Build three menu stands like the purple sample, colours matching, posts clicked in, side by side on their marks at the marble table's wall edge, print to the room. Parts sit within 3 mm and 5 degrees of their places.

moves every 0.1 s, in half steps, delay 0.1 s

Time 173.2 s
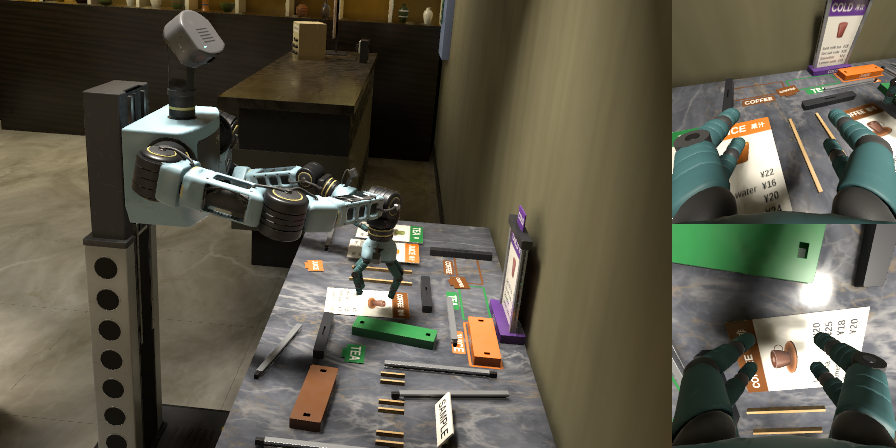C519 R535676636500600501403500523052t519467631i519535631m481534631r481465631e479613584 L537658716584541464461500408092t519554631i519446631m481447632r481554631e421648765

R505484406501580503500t500510500i500488500m500489500r500512500
R506486391501584503500t500507499i500489498m500489498r500511498
R506488379498584503500t500504500i500496500m500496500r500504500
R505490372498586503500t500507498i500489497m500489497r500511497e475492435
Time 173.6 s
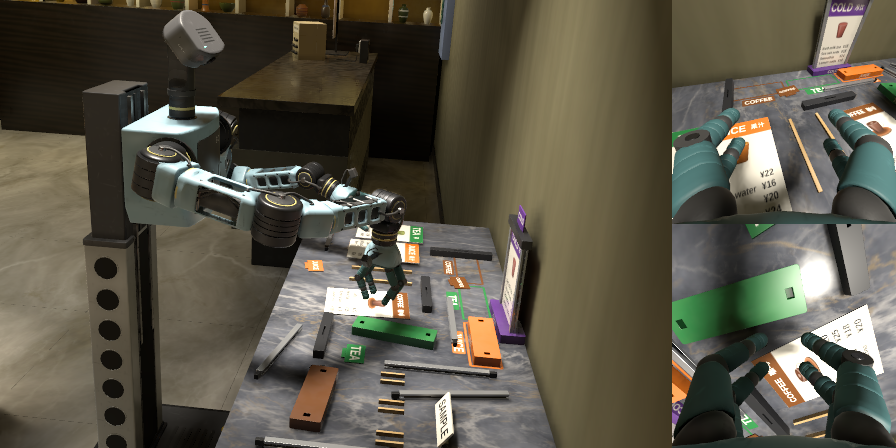C519 R536674621499600501422499562031t519476630i519524631m481523631r481476631e476613574 L537658716584541464461500408092t519554631i519446631m481447632r481554631e421648765

R502492366498586503500t500515495i500478492m500478492r500522492e469490432
R500492362498586503500t500503500i500494499m500494499r500506499
R496492360497584501500t500494502i500507502m500507502r500493502
R493492358497584501500
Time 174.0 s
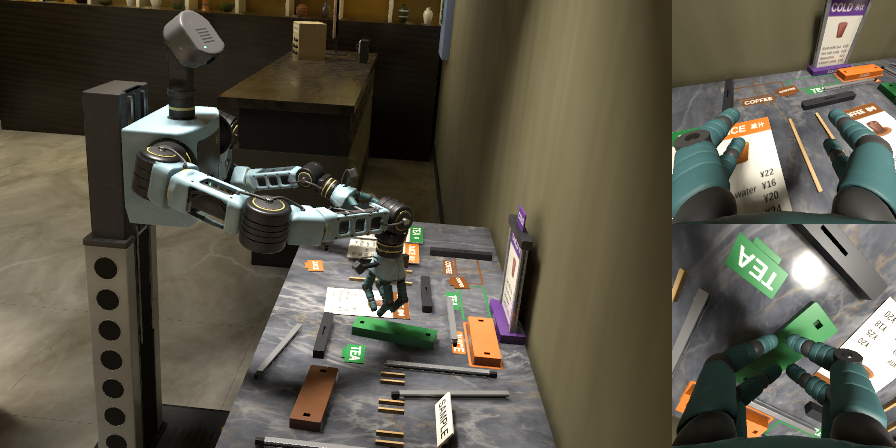C519 R537673600498600501458498591015t519482630i519514628m481513628r481486628e470611563 L537658716584541464461500408092t519554631i519446631m481447632r481554631e421648765

R488492358497584501500
R484492360497586501500r500496501
R480492365496586503500
R476492367496586503500e459486454
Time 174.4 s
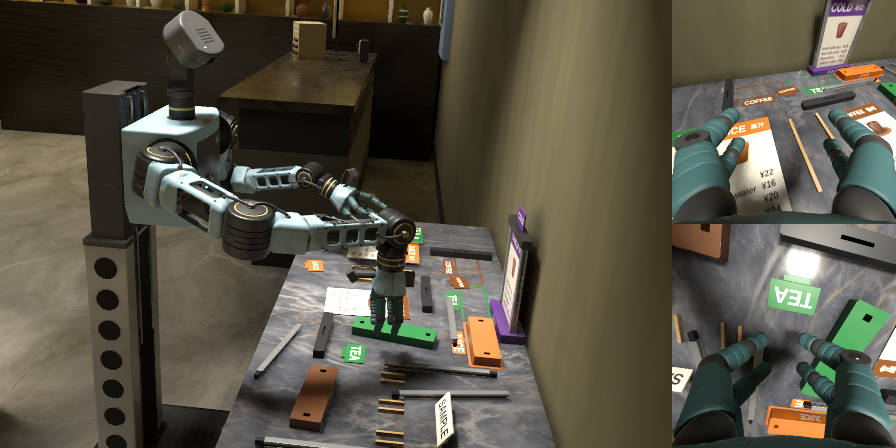C519 R535672578498600501503499600030t519477631i519523631m481522631r481477631e463611554 L537658716584541464461500408092t519554631i519446631m481447632r481554631e421648765

R471492371497584501500
R469490375497584501500
R466490380497584501500
R466490385497586501500
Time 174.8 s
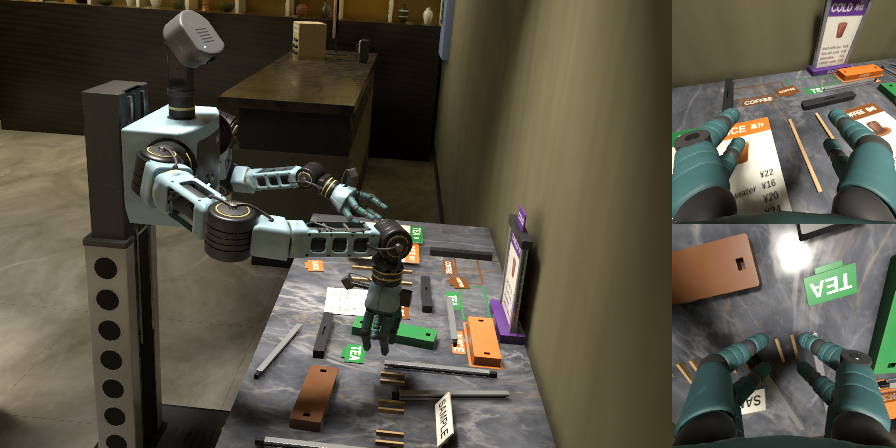C519 R531670558498600501547500588030t519477631i519523631m481523631r481477631e456609547 L537657716584541464461500408092t519554631i519446631m481447632r481554631e421648765

R462490392497586501500
R462490396497586501500
R461488402496586500500
R461490407496584500500
